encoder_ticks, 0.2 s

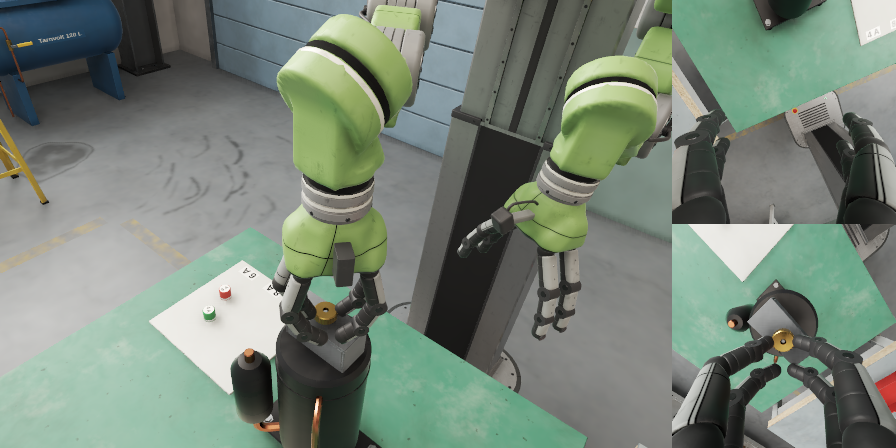R joints -28 38 31 43 59 -146 -53, 586 71 285, 0 0 -100, -77 64 0, 19, tips 18 -18 147, 18 17 146, -18 11 144, -18 -11 144. L joints 1 -56 77 96 67 -150 129, 342 180 237, 7 -8 -99, -41 -91 5, 126, tips 18 74 147, 18 -74 147, -18 -74 147, -18 74 147. Torso joints 779. Base. Camera 835 269 659, -62 -49 -61, -65 76 5
1728,2484,2396,2538,2714,385,1439,19,18,-18,147,18,17,146,-18,11,144,-18,-11,144,2055,1411,2927,3143,2810,343,3520,126,18,74,147,18,-74,147,-18,-74,147,-18,74,147,779,0,0,2048

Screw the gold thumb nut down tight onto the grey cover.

1736,2473,2441,2488,2689,416,1651,2,19,18,124,18,-30,110,-18,-30,112,-18,29,112,2055,1410,2927,3144,2810,343,3521,126,18,74,147,18,-74,147,-18,-74,147,-18,74,147,779,0,0,2048
